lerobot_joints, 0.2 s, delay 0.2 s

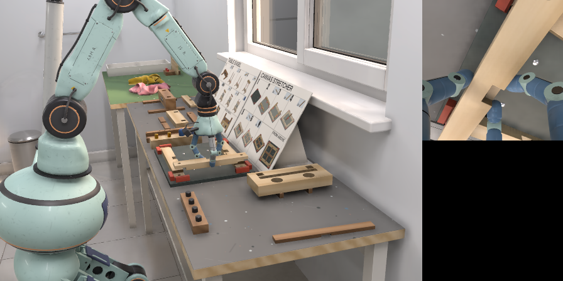R joints 2 15 121 1 33 -91, 379 -10 59, 1 0 -100, 2 100 0, 36, tips 0 -32 147, 19 13 144, -19 13 144. Torso joints 190. Base. Camera 44 -1341 585, 24 92 -32, 96 -26 -5
{"j1.pos": 1.5, "j2.pos": 14.6, "j3.pos": 121.3, "j4.pos": 0.9, "j5.pos": 33.3, "j6.pos": -91.3, "grip.pos": 25, "thumb_x.pos": 0.0, "thumb_y.pos": -32.4, "thumb_z.pos": 146.6, "index_x.pos": 18.6, "index_y.pos": 13.3, "index_z.pos": 144.1, "middle_x.pos": -18.7, "middle_y.pos": 13.5, "middle_z.pos": 144.0, "t1.pos": 189.7, "forward.pos": 0.0, "left.pos": 0.0, "turn_left.pos": 0.0}

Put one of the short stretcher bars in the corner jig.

{"j1.pos": 0.5, "j2.pos": 16.2, "j3.pos": 122.2, "j4.pos": -2.2, "j5.pos": 30.3, "j6.pos": -88.0, "grip.pos": 15, "thumb_x.pos": 0.0, "thumb_y.pos": -18.7, "thumb_z.pos": 142.3, "index_x.pos": 17.6, "index_y.pos": 4.4, "index_z.pos": 143.1, "middle_x.pos": -16.4, "middle_y.pos": 4.9, "middle_z.pos": 141.8, "t1.pos": 189.7, "forward.pos": 0.0, "left.pos": 0.0, "turn_left.pos": 0.0}
